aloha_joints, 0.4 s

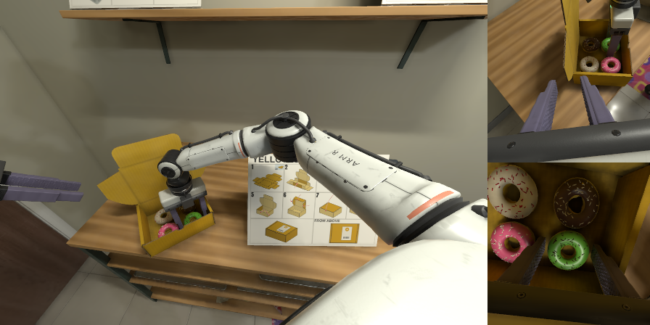R joints 89 8 -112 67 98 -69 55, 526 -41 841, -1 0 -100, 5 -100 0, 76. L joints 74 43 -58 62 108 -81 -60, 619 214 1040, 18 -67 -72, -97 -26 0, 39. Torso joints 394. Base. Head -29 39. Camera 146 -41 1375, 68 -37 -63, -48 -88 0
[1.300, 0.748, -1.009, 1.090, 1.877, -1.407, -1.043, 0.30, 1.549, 0.138, -1.959, 1.162, 1.717, -1.211, 0.954, 0.60, 0.394, 0.000, 0.000, 0.000, -0.501, 0.679]

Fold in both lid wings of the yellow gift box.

[1.300, 0.748, -1.009, 1.093, 1.876, -1.407, -1.041, 0.30, 1.747, 0.239, -1.891, 1.316, 1.803, -1.311, 0.857, 0.57, 0.394, 0.000, 0.000, 0.000, -0.500, 0.679]
